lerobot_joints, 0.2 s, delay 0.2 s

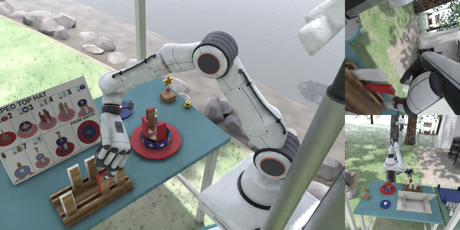R joints -23 35 94 -105 -98 23, 469 371 977, 3 61 -79, -100 5 0, 24, tips 21 34 176, 22 98 178, 9 62 105, -14 57 94, -30 55 84. Torso joints 573. Base. Camera -168 661 1857, 53 -51 -68, -66 -75 4
{"j1.pos": -22.7, "j2.pos": 34.9, "j3.pos": 94.2, "j4.pos": -105.1, "j5.pos": -98.0, "j6.pos": 22.9, "grip.pos": 18, "thumb_x.pos": 21.2, "thumb_y.pos": 34.5, "thumb_z.pos": 176.3, "index_x.pos": 21.6, "index_y.pos": 98.2, "index_z.pos": 178.2, "middle_x.pos": 8.8, "middle_y.pos": 61.7, "middle_z.pos": 105.2, "ring_x.pos": -13.7, "ring_y.pos": 56.9, "ring_z.pos": 93.6, "little_x.pos": -30.0, "little_y.pos": 55.4, "little_z.pos": 84.2, "t1.pos": 572.9, "forward.pos": 0.0, "left.pos": 0.0, "turn_left.pos": 0.0}

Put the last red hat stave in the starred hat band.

{"j1.pos": -22.6, "j2.pos": 34.9, "j3.pos": 94.4, "j4.pos": -105.1, "j5.pos": -97.7, "j6.pos": 22.4, "grip.pos": 17, "thumb_x.pos": 21.3, "thumb_y.pos": 34.9, "thumb_z.pos": 176.3, "index_x.pos": 21.0, "index_y.pos": 97.6, "index_z.pos": 177.9, "middle_x.pos": 8.7, "middle_y.pos": 61.9, "middle_z.pos": 105.0, "ring_x.pos": -13.7, "ring_y.pos": 56.8, "ring_z.pos": 93.5, "little_x.pos": -30.5, "little_y.pos": 56.1, "little_z.pos": 83.7, "t1.pos": 572.9, "forward.pos": -0.1, "left.pos": 0.1, "turn_left.pos": 0.0}
